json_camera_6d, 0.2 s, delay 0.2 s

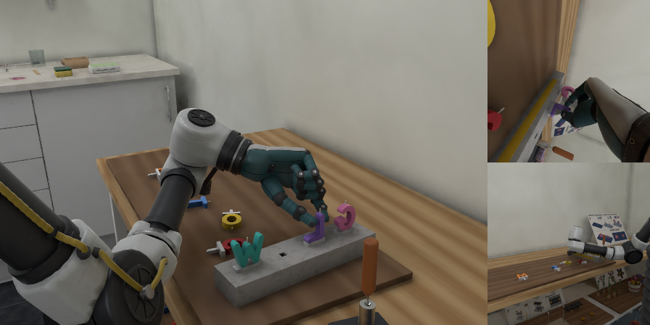R 107 80 680, 51 69 -52, 83 -22 52, 1, tips 16 35 124, 16 58 126, 6 45 63, -11 43 56, -22 42 51. Base. Camera 399, -3 -94 -35
{"arm": {"position": [0.107, 0.080, 0.680], "rotation": [-0.244, 0.691, 0.681, 0.825, -0.221, 0.520], "gripper": 0.001, "thumb": [0.016, 0.035, 0.124], "index": [0.016, 0.058, 0.126], "middle": [0.006, 0.045, 0.063], "ring": [-0.011, 0.043, 0.056], "little": [-0.022, 0.042, 0.051]}, "base": [0.000, 0.000, 0.000]}

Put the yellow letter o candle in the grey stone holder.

{"arm": {"position": [0.094, 0.054, 0.692], "rotation": [-0.243, 0.690, 0.681, 0.826, -0.221, 0.518], "gripper": 0.009, "thumb": [0.016, 0.029, 0.124], "index": [0.015, 0.064, 0.126], "middle": [0.006, 0.043, 0.071], "ring": [-0.010, 0.041, 0.061], "little": [-0.021, 0.039, 0.057]}, "base": [0.000, 0.000, 0.000]}
